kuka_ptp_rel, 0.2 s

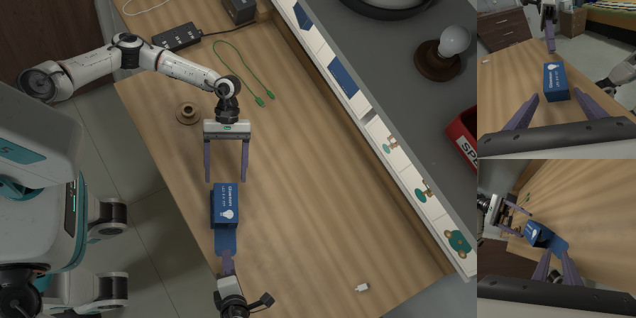R joints 77 54 -92 89 -49 53 -1, 500 -130 58, 3 76 -64, 27 -63 -73, 27. L joints 56 42 -55 82 -71 73 -67, 512 101 68, -4 -77 -64, -100 6 0, 90. Torso joints 272. Base. Camera 374 -364 1373, 13 37 -92, 99 -9 10

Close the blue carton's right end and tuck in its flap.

R: PTP_REL {A1 0.21, A2 0.96, A3 -0.90, A4 -0.48, A5 1.25, A6 0.30, A7 5.97}
R: GRIP(17.6)
